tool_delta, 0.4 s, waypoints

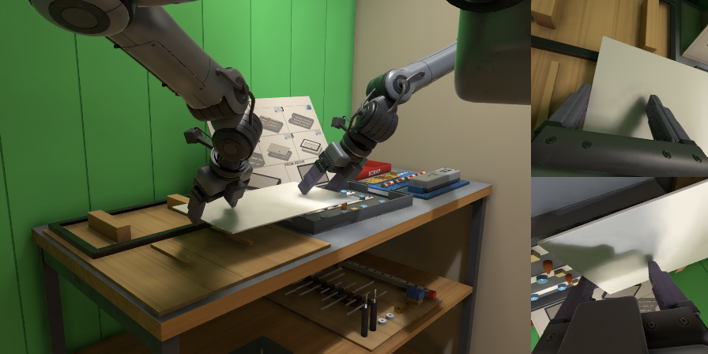R 122 262 1031, -53 77 36, -74 -21 -64, 81. L -103 261 870, -28 77 57, 74 -21 64, 81. Base. Camera 342, 0 22 97, 100 0 0

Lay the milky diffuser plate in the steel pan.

R489411483500499502499 L491596517497500502499 B500500500
